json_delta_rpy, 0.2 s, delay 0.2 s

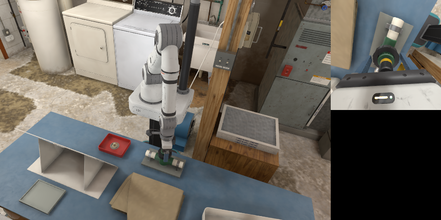R 355 198 94, 1 1 -100, -91 -42 -1, 84. Base. Camera 1064 395 1013, -73 -22 -65, -35 94 7

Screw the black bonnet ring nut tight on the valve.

{"arm": {"position": {"x": 0.3, "y": 0.2, "z": 38.9}, "grip": 0.89}}
